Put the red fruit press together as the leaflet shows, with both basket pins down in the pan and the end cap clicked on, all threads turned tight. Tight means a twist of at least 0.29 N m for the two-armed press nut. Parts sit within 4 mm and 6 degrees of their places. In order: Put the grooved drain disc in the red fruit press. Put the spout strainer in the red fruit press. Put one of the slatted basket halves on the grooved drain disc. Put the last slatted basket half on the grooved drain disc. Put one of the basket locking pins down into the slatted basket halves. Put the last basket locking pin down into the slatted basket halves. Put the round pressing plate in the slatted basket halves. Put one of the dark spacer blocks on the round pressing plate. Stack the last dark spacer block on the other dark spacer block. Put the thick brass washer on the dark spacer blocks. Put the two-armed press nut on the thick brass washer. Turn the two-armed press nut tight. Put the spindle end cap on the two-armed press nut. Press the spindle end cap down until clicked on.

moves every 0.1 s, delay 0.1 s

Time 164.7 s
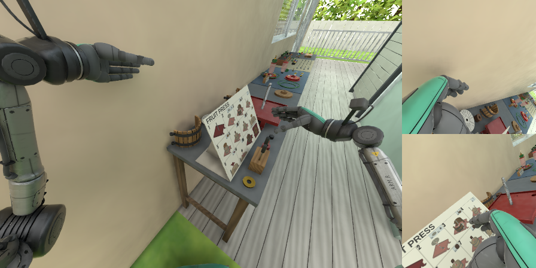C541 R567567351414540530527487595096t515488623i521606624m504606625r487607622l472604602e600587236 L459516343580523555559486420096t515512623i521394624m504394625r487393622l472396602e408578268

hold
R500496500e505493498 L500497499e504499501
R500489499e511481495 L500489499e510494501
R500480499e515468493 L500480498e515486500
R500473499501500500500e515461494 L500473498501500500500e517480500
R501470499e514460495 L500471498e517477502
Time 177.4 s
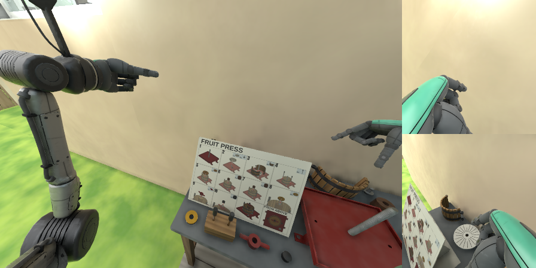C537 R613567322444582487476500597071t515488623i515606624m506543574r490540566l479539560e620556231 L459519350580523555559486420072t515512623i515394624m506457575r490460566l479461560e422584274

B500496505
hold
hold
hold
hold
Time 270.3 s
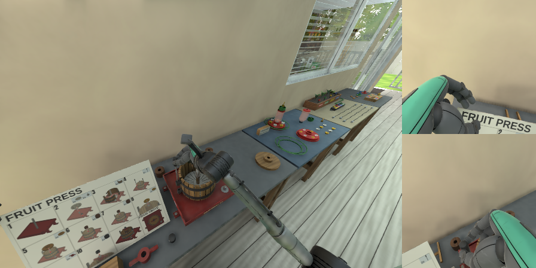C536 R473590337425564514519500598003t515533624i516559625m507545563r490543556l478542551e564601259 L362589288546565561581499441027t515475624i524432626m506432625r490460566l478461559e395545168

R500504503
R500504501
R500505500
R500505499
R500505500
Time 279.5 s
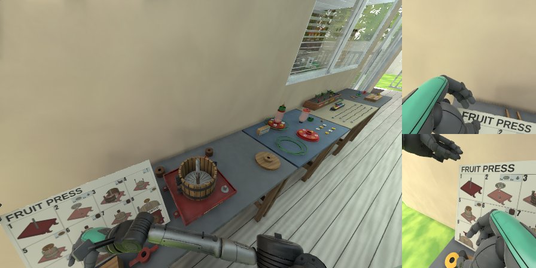C536 R413621267450565443425500566023t515520624i515573626m506544574r490540566l479539560e540598266 L362589288546565561581499441027t515475624i524432626m506432625r490460566l478461559e395545168

hold
R500500500
hold
R500504498t500505500i500494500
R498511495499500499500e498499500
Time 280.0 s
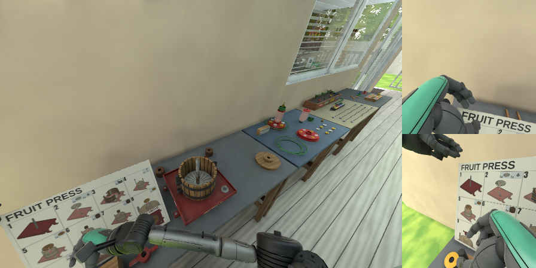C536 R413622267449564443425499566023t515521624i515573626m506544574r490540566l479539560e540597267 L362589288546565561581499441027t515475624i524432626m506432625r490460566l478461559e395545168

R497516493i500494500e497497504
R496517494t500504500i500494500e497494508
R498513496i500494500e498495507
R499506498t499503500i500494500
Rt500504500i501494500
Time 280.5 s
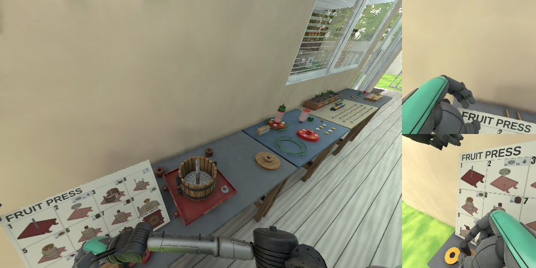C536 R411630264450564442425501566011t515527624i515563626m506544574r490540566l479539560e539596269 L362589288546565561581499441027t515475624i524432626m506432625r490460566l478461559e395545168

R500500500t500504500i501494500
Rt500504500i501494500
Rt500501500i500497499
Rt500505499i500494498l500500499
Rt501509497i502491496m500500497r500500497l500500498
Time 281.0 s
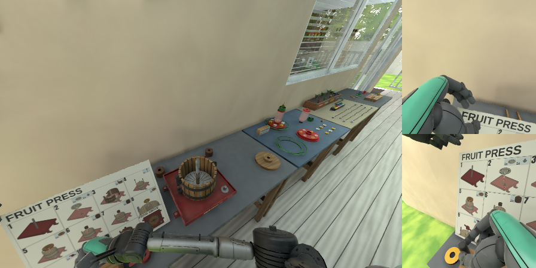C536 R411630264450564442425501566006t515530625i516557626m506544574r490540566l479539560e539596269 L362589288546565561581499441027t515475624i524432626m506432625r490460566l478461559e395545168

Rt501512497i502489496l501500497
Rt501511497m500500497r500500497
Rt501512497i502489496m500500497r500500497l501501497
Rm500500497
Rm500500497r500500497l500500498
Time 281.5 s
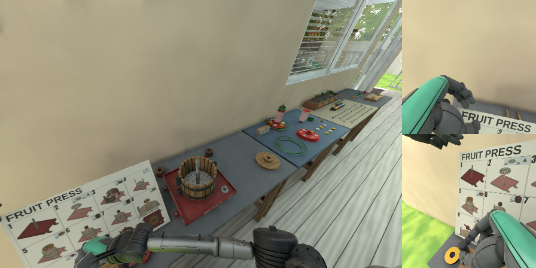C536 R411630264450564442425501566004t515531624i517556625m506544569r491540561l480539555e539596269 L362589288546565561581499441027t515475624i524432626m506432625r490460566l478461559e395545168

R500498500i501488496m500500497r499500497l500500498
R500489500e501496508
R500477501m500500497r500501498l500501498e502491515
R500465501e501490515
R501458501e501492512
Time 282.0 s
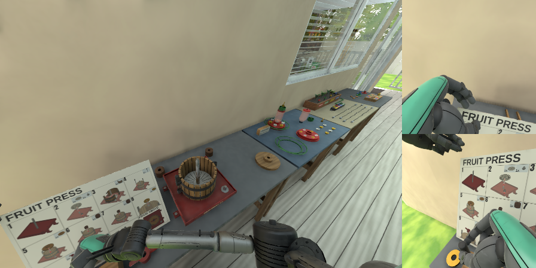C536 R411624264450564442425500566004t515531624i516556626m507544565r490541558l479540552e539594272 L362589288546565561581499441027t515475624i524432626m506432625r490460566l478461559e395545168

R507457504500501500500m500501498r499501499l500501499e506494510
R516460509500502500500
R528466517500504500500
R539472523500506500500r500501499l500501499
R545476528500507500500
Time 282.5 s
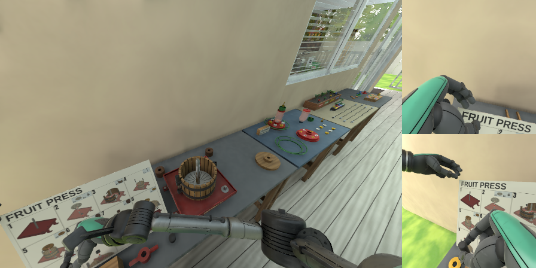C536 R419604269447565445428500569004t515531624i516556626m507545563r490542557l478541551e545591277 L362589288546564561581499441027t515475624i524432626m506432625r490460566l478461559e395545168

R546477528500507500500
R545478528500507500500e540496499
R544478527500507500500e540494498
R544479528499507500500
R544480530499507500500
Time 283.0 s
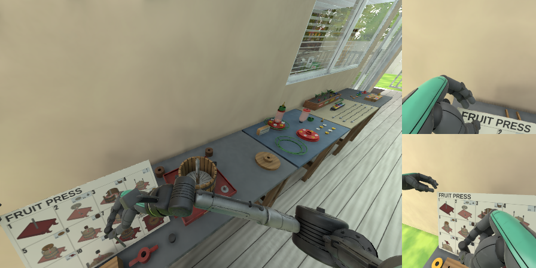C536 R441593283440565452437500578004t515531624i516556626m507545563r490542556l478542551e565589278 L362589288546564561581499441027t515475624i524432626m506432625r490460566l478461559e395545168

R544482533500507500500
R544484534500507500500
R542486536500507500500
R541487537500507500500
R540489539500507500500
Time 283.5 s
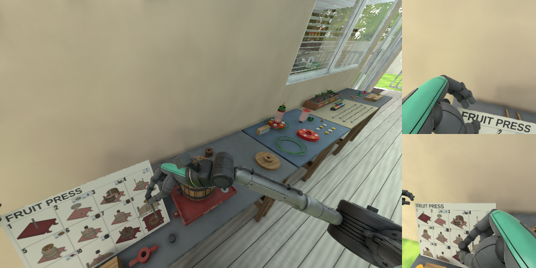C536 R463585300435564460448500585004t515531624i516556626m507545563r490542556l478542551e584582276 L362589288546564561581499441027t515475624i524432626m506432625r490460566l478461559e395545168

R540492540500506500500
R538494542500506500500
R537496543500506500500
R536497544500507500500
R535499544500506500500e512487498
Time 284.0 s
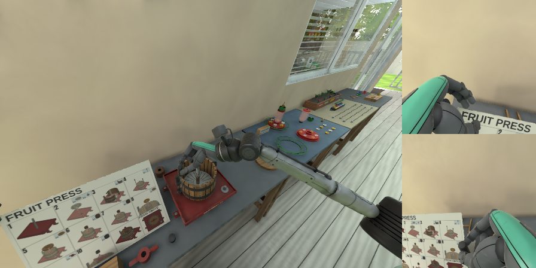C536 R482581322431564468458500591004t515531624i516556626m507545563r490542556l478542551e597573273 L362589288546565561581499441027t515475624i524432626m506432625r490460566l478461559e395545168

R535500544500506500500
R535500545500506500500
R535500545500507500500
R534499545500506500500
R534500545500506500500
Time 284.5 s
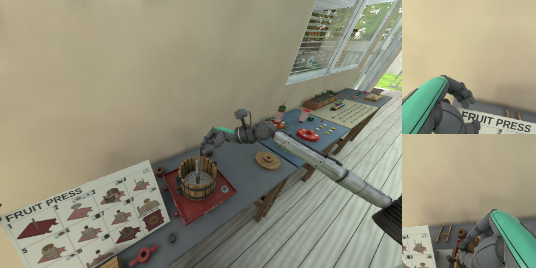C536 R500581345427564475468500595004t515531624i516556626m507545563r490542556l478542551e601569273 L362589288546565561581499441027t515475624i524432626m506432625r490460566l478461559e395545168

R534500544500506500500
R531504540500506499500
R527508535501505499500
R517514522501504500500
R507518509500502500500
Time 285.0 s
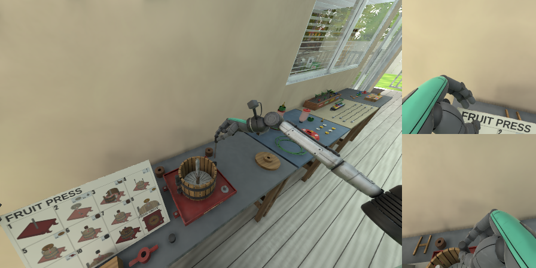C536 R515583365426565482476500597004t515531624i516556626m507545563r490542556l478542551e598568276 L362589288546565561581499441027t515475624i524432626m506432625r490460566l478461559e395545168

R501514501
hold
hold
R499502496
R498504493
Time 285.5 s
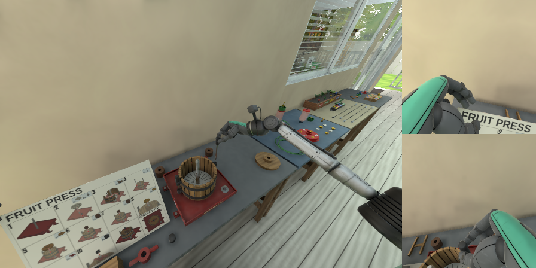C536 R516588366426564483478501597004t515531624i516556626m507545563r490542556l478542551e597569276 L362589288546565561581499441027t515475624i524432626m506432625r490460566l478461559e395545168

R498505491
R499504492
R499502495
hold
hold
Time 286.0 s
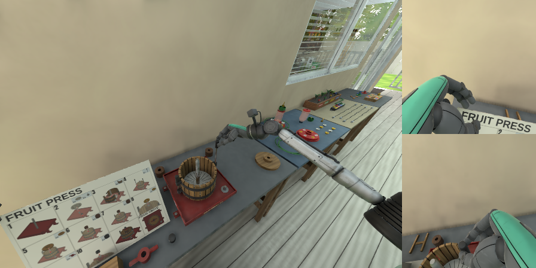C536 R515590363426564483478501597004t515531624i516556626m507545563r490542556l478542551e599570274 L362589288546565561581499441027t515475624i524432626m506432625r490460566l478461559e395545168

hold
R500500501
R501501502
R501503503
R501504504
R500504504
R500503503
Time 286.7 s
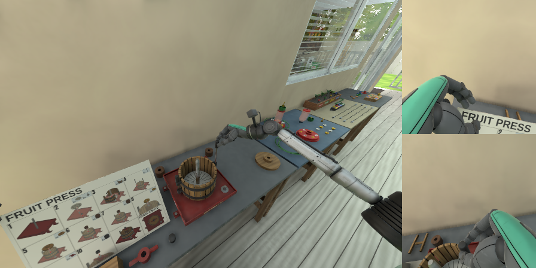C536 R515591364426564483478501597004t515531624i516556626m507545563r490542556l478542551e598570275 L362589288546565561581499441027t515475624i524432626m506432625r490460566l478461559e395545168

R500504502
R500504500
R500505499
R500505499
R500500500i502490496r500501500
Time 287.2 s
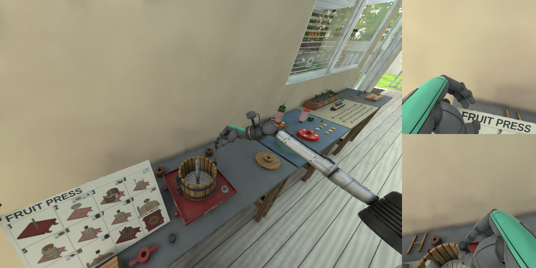C536 R515593365425564483478500597004t516531624i516556626m507545563r490542556l478542551e597571275 L362589288546565561581499441027t515475624i524432626m506432625r490460566l478461559e395545168

hold
hold
hold
hold
hold
